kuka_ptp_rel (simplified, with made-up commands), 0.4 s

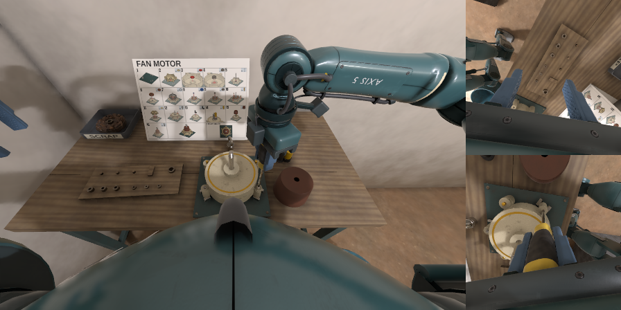R joints 95 31 -84 119 -82 95 -24, 348 -73 189, -1 -1 -100, -92 -39 1, 29. L joints 137 86 -105 119 -71 115 -33, 311 390 298, 1 0 -100, 94 34 1, 62. Torso joints 389. Base. Head 0 50. Camera 106 0 493, 64 0 -77, 0 -100 0

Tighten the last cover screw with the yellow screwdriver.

R: PTP_REL {A1 2.03, A2 0.40, A3 -2.06, A4 -0.31, A5 1.02, A6 -1.93, A7 48.66}
R: GRIP(0.4)
L: PTP_REL {A1 0.06, A2 -0.07, A3 0.05, A4 -0.08, A5 0.08, A6 0.09, A7 0.02}
